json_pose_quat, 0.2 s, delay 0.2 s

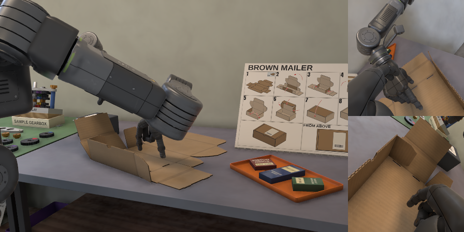R 476 -49 43, 0 2 -100, 5 100 2, 62, tips 15 -7 124, 15 96 125, 6 44 75, -10 40 67, -21 39 61. L 451 75 173, -1 -12 -99, 2 99 -12, 96, tips 15 32 110, 21 -125 111, 4 -126 112, -12 -126 109, -30 -121 88. Base. Camera -356 -944 427, 71 67 -22, 68 -73 -4
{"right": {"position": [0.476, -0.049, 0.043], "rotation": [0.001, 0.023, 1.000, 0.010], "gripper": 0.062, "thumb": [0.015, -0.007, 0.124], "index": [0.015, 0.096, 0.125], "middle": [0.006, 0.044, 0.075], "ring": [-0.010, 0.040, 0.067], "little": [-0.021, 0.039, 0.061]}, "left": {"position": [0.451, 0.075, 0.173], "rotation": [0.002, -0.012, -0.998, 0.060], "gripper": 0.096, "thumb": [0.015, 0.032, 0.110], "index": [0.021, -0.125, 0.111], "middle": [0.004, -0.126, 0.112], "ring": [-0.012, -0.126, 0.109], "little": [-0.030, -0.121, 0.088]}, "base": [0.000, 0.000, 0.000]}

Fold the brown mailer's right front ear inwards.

{"right": {"position": [0.460, -0.097, 0.092], "rotation": [0.000, 0.070, 0.997, 0.025], "gripper": 0.035, "thumb": [0.015, 0.012, 0.111], "index": [0.016, 0.077, 0.108], "middle": [0.006, 0.043, 0.075], "little": [-0.021, 0.039, 0.060]}, "left": {"position": [0.447, 0.071, 0.149], "rotation": [-0.001, 0.101, -0.994, 0.045], "thumb": [0.016, 0.021, 0.118], "index": [0.021, -0.106, 0.124], "middle": [0.004, -0.107, 0.125], "ring": [-0.012, -0.110, 0.121], "little": [-0.029, -0.108, 0.100]}}
